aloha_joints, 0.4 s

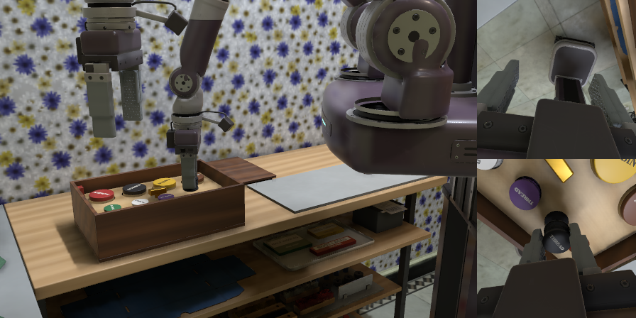R joints -6 34 44 82 -1 20 -2, 438 -152 120, 0 0 -100, 14 -99 0, 34. L joints 4 24 0 110 0 45 -4, 441 216 339, 0 0 -100, 0 -100 0, 94. Torso joints 790. Camera 177 853 484, 14 -95 -29, -99 -14 -1
[0.071, 0.423, 0.009, 1.917, -0.001, 0.793, -0.070, 1.00, -0.098, 0.590, 0.767, 1.427, -0.009, 0.355, -0.039, 0.37, 0.790]

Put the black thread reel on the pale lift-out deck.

[0.071, 0.422, 0.009, 1.917, -0.001, 0.793, -0.070, 1.00, -0.099, 0.668, 0.778, 1.378, -0.012, 0.315, -0.035, 0.23, 0.790]
